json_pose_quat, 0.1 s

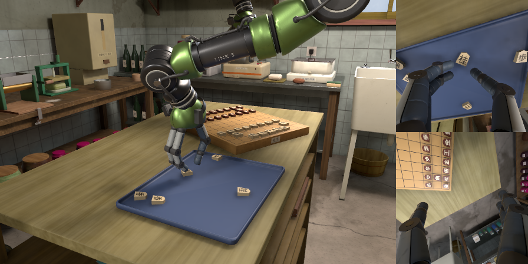R 745 -199 250, 26 0 -96, 96 -11 26, 126, tips 0 -75 146, 12 74 147, -12 74 147. L 530 361 42, -1 1 -100, -20 -98 -1, 30, tips 0 24 145, 12 -23 146, -12 -23 147. Base. Camera 81 911 349, 58 -75 -31, -79 -61 -1
{"right": {"position": [0.745, -0.199, 0.250], "rotation": [0.088, 0.738, 0.661, 0.100], "gripper": 0.126, "thumb": [0.000, -0.075, 0.146], "index": [0.012, 0.074, 0.147], "middle": [-0.012, 0.074, 0.147]}, "left": {"position": [0.530, 0.361, 0.042], "rotation": [0.003, -0.995, 0.102, 0.005], "gripper": 0.030, "thumb": [0.000, 0.024, 0.145], "index": [0.012, -0.023, 0.146], "middle": [-0.012, -0.023, 0.147]}, "base": [0.000, 0.000, 0.000]}

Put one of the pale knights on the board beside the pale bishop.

{"left": {"position": [0.531, 0.361, 0.028], "rotation": [0.003, -0.995, 0.098, 0.006], "middle": [-0.012, -0.022, 0.147]}}
